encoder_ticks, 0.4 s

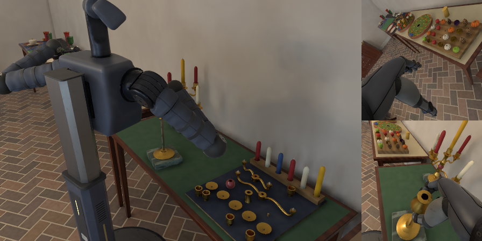R joints 31 34 -50 139 41 -78 49, 347 2 279, -16 34 -93, 83 55 6, 36, tips 16 19 124, 24 71 125, 6 70 125, -11 43 56, -22 42 51. L joints 103 141 -83 133 68 -81 42, 200 579 383, 0 0 -100, -62 -78 0, 96, tips 15 12 123, 21 -106 124, 4 -106 125, -13 -107 122, -28 -104 102. Torso joints 772. Camera -570 -929 889, 67 59 -45, 65 -76 -3
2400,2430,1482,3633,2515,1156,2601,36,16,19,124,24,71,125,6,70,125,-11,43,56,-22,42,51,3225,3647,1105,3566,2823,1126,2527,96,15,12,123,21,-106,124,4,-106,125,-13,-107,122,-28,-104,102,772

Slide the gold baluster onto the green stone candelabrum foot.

2317,2455,1447,3580,2444,1264,2552,22,17,36,121,23,63,123,6,62,122,-11,44,55,-22,41,51,3225,3647,1106,3567,2823,1126,2528,96,15,12,123,21,-106,124,4,-106,125,-13,-107,122,-28,-104,102,772
